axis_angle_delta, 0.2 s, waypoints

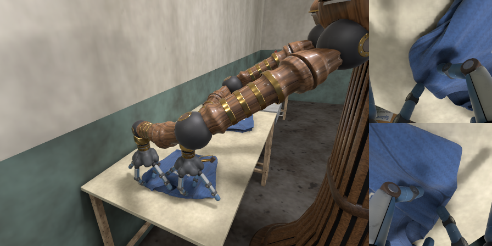R 558 237 832, 1 0 -100, 21 98 0, 44, tips 0 -31 179, 146 0 157, 0 32 179, -146 0 157. L 781 255 831, 0 -1 -100, -21 -98 1, 44, tips 0 32 179, 146 0 158, 0 -32 179, -146 0 158. Base. Camera 209 926 1492, 42 -82 -39, -90 -44 -6

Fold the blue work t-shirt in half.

right position: 0.0 0.0 -1.0; rotation: 0.50 -0.86 -0.13 0.2; gripper: 4.4; thumb: 0.0 0.0 0.0; index: -0.1 0.0 0.0; middle: 0.0 0.0 0.1; ring: 0.0 0.0 0.0
left position: -0.1 0.0 -1.0; rotation: 0.16 -0.97 0.19 0.2; gripper: 4.4; thumb: 0.0 0.0 0.0; index: 0.0 0.0 0.0; middle: 0.0 -0.1 0.0; ring: 0.0 0.0 0.0
base: 0.0 0.0 0.0
